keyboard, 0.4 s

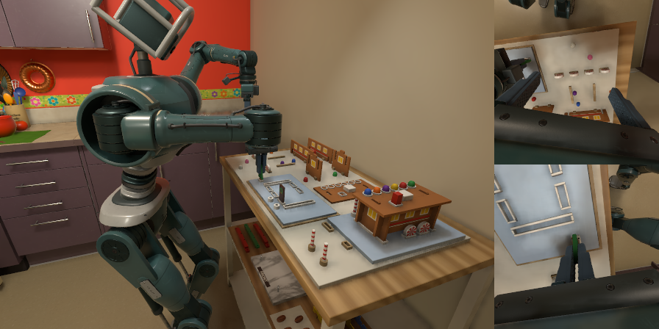R 50 374 857, 0 100 0, -95 0 -32, 6. L 1 198 1024, 0 100 0, 2 0 100, 110. Base. Camera 446, 0 38 92, 100 0 0

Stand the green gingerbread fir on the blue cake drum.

R> r2 q1 z15
